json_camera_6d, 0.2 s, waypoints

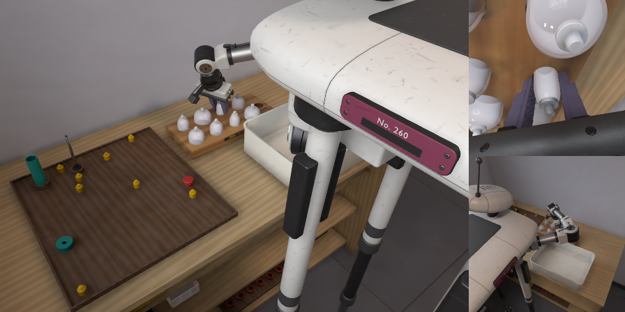R -47 -163 1300, 16 52 84, -87 -33 37, 29. Base. Camera 1528, 1 -77 -64
{"arm": {"position": [-0.047, -0.163, 1.300], "rotation": [-0.470, 0.787, -0.399, -0.867, -0.330, 0.373], "gripper": 0.029}, "base": [0.000, 0.000, 0.000]}

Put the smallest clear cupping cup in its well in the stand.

{"arm": {"position": [-0.047, -0.159, 1.302], "rotation": [-0.471, 0.787, -0.399, -0.867, -0.330, 0.372], "gripper": 0.018}, "base": [0.000, 0.000, 0.000]}
